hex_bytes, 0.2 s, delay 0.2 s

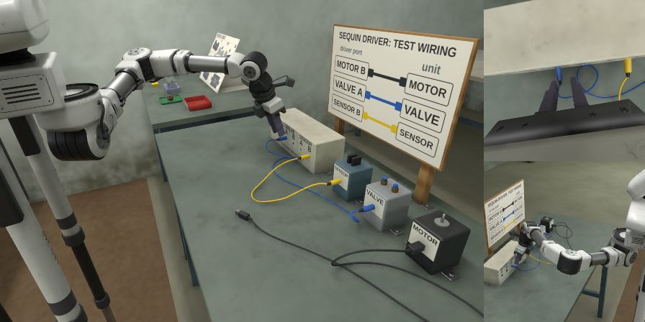R 91 396 924, 31 94 13, 43 -2 -90, 25. Base. Camera 484, -3 48 88, 100 6 0

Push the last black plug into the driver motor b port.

5D693177E7DE7E2436CC9800800800
